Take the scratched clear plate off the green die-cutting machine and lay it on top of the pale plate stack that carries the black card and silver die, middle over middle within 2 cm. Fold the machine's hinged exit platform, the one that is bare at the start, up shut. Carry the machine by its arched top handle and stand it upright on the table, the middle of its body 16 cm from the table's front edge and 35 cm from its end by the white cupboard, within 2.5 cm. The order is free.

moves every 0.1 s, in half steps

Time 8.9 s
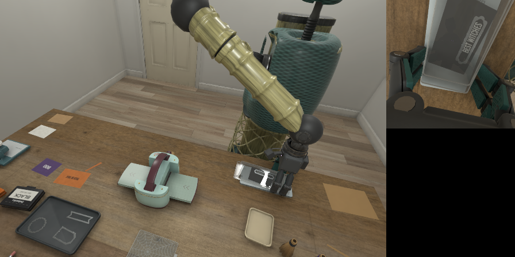C539 R589643360500600500535500594087e504524421

hold
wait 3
R500500500500500500518
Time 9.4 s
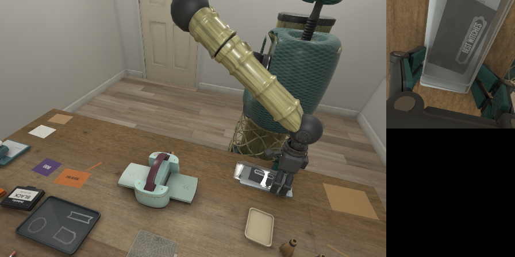C539 R589642360500600500535500594087e504524421

hold
hold
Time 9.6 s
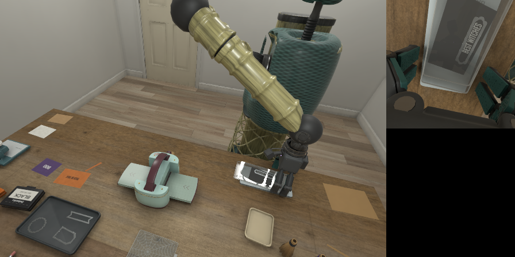C539 R589643360500600500535500594105e503524421

hold
R498486501
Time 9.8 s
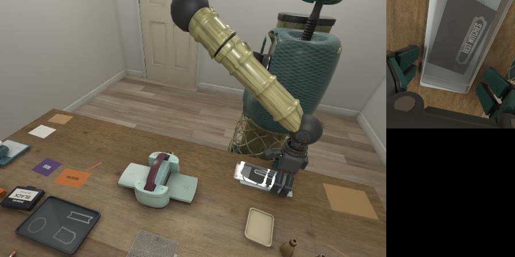C539 R588642360500600500535500594105e503524421

R492466501500504500500
R483440500500508500500
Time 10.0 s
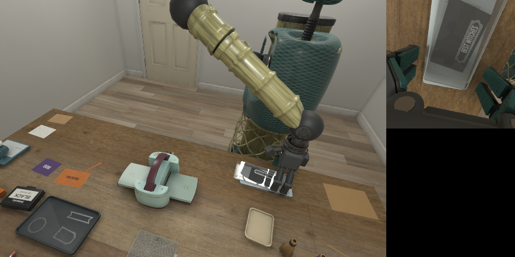C539 R587638360500600500537500593105e502523423

R471420498500510500500
R461414497500514500500
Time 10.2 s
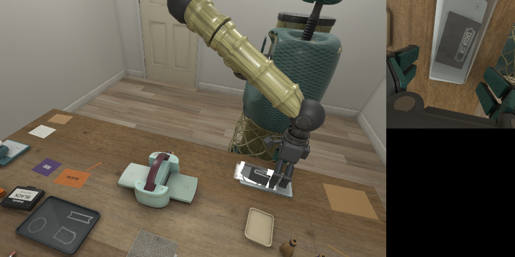C539 R584628360501600500540500592105e500520428

R450424497501520502500
R441438496501526502500
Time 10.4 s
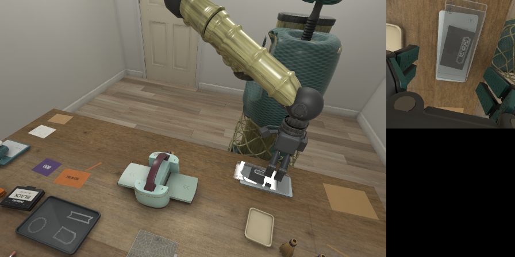C539 R578620360500600500548500588105e497517435

R437450495500532500500
R430456494500536500500
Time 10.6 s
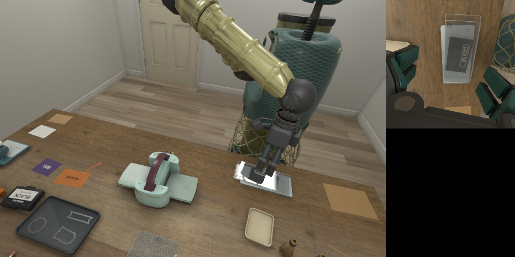C539 R570615359501600500559500581105e494516441

R423462494501538502500
R419466493501536502500
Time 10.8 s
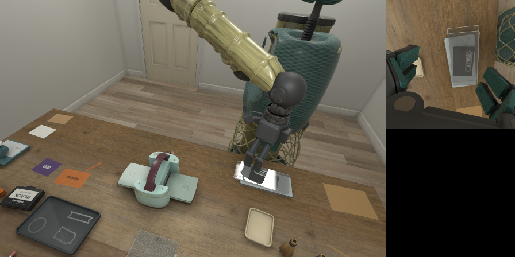C539 R562611358500600500570500572105e491515446

R419468493501536502500
R417468494501536502500
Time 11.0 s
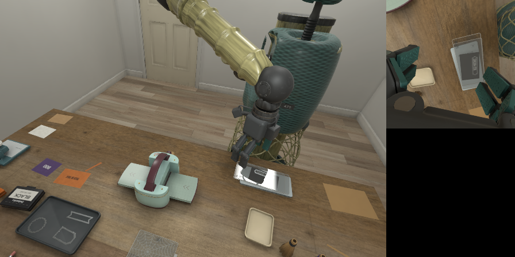C539 R553608358500600500579500561105e488515452

R419468493501536502500
R419472493500536500500
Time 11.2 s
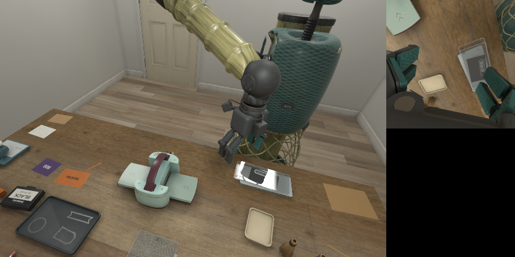C539 R546605357500600500585500553105e485515457

R417474494500536500500
R415480495501536502500
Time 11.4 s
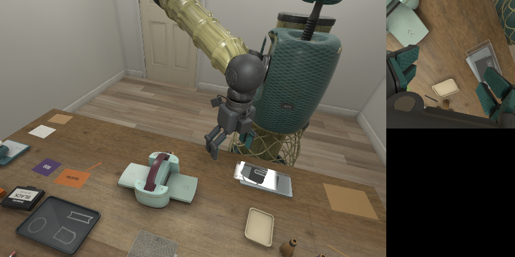C539 R537602357501600500591499541105e483516461

R416482492501536502500
R412486492501536502500
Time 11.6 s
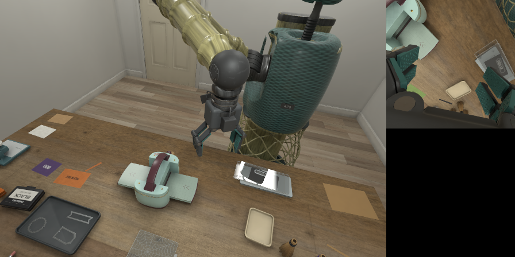C539 R525600356501600500597499525105e481516464

R404492492501536502500
R399496492499536503500
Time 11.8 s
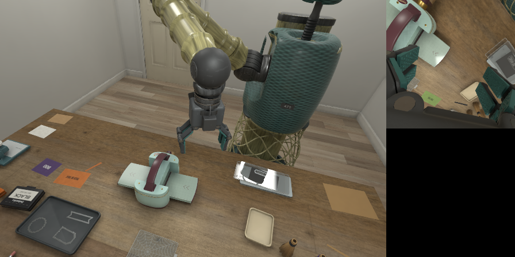C539 R514599355501600500599499511105e479518467

R397502491499536503500
R397506493501536502500
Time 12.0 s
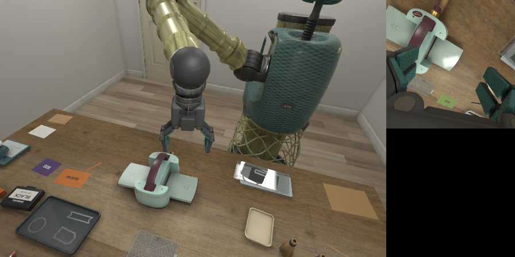C539 R505599354501600500600499501105e477519469

R399510492501534502500
R413510493501530502500
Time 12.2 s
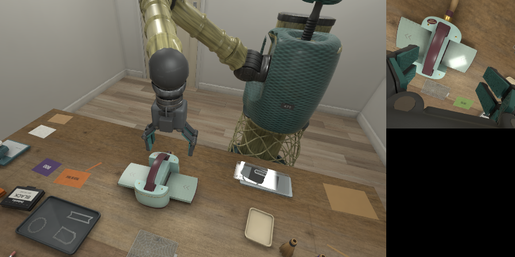C539 R491601353501600500599499484105e476521471

R434508494499524503500
R460504495499514503500
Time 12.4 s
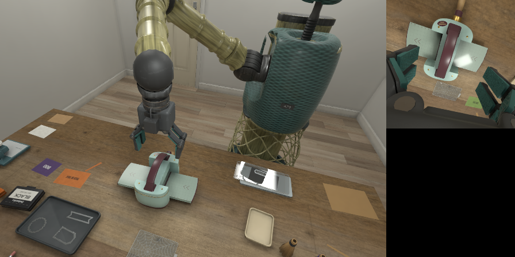C539 R485602353501600500597499476105e475522471

hold
hold
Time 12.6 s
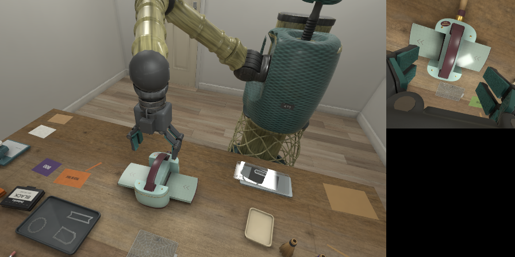C539 R484602353500600500597500476105e474523471

R502498499
R500498500500500500500
